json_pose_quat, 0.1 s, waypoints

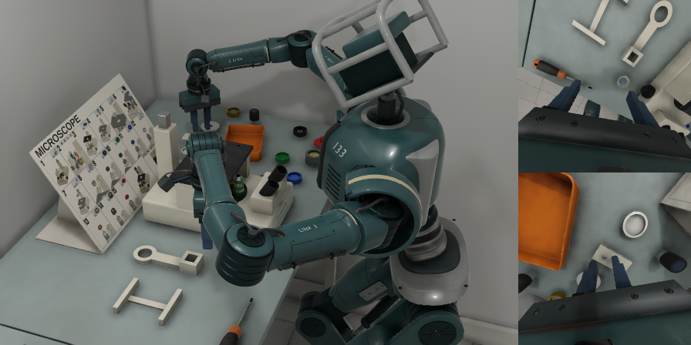R 522 -471 54, 1 1 -100, 82 57 1, 27. L 389 155 178, 1 0 -100, 8 -100 0, 84. Base. Camera 142 1357 1161, 9 -82 -56, -99 -11 -1
{"right": {"position": [0.522, -0.471, 0.054], "rotation": [0.001, 0.465, 0.885, 0.004], "gripper": 0.027}, "left": {"position": [0.389, 0.155, 0.178], "rotation": [0.001, -0.999, -0.038, -0.003], "gripper": 0.084}, "base": [0.000, 0.000, 0.000]}

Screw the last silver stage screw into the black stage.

{"right": {"position": [0.523, -0.470, 0.031], "rotation": [0.001, 0.461, 0.887, -0.001]}, "left": {"position": [0.389, 0.155, 0.179], "rotation": [0.000, -0.999, -0.034, -0.001]}}
